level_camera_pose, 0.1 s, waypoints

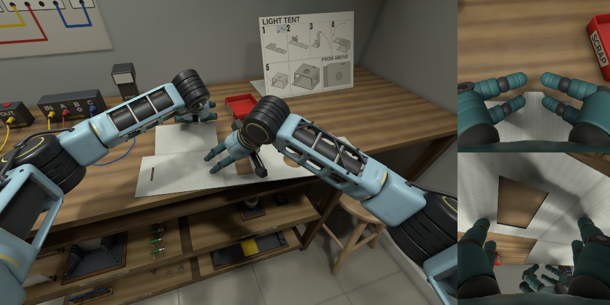R 9 403 412, -27 85 45, -86 0 -51, 112, tips 18 -66 131, 19 67 131, -19 66 131, -19 -66 131. L -107 380 574, -10 74 66, 99 0 15, 14, tips 19 15 109, 19 -15 109, -19 -18 112, -19 19 112. Base. Head 13 43. Camera 428, 0 69 72, 100 0 0
R502601353473585545414500449112t500500500i500500500m500500500r500500500 L473595394490574566599500515014t500500500i500500500m500500500r500500500 B500500500 E500500

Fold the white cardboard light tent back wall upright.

R502601353472585545414499449112i500499501 L474586388487552585599500515014t500500499m500513490r500488490 E499498
